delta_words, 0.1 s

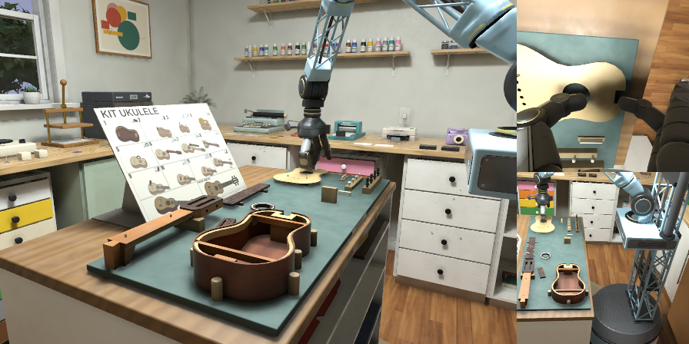R 190 263 1274, 1 100 3, 46 -3 89, 47, tips 0 -37 159, 30 118 163, 0 34 160, -30 124 157. Base. Camera 307, 0 22 98, 100 -1 0

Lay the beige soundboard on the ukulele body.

R down 2 tipaway 0 open 1t500500499i500506494m500500500r500501500
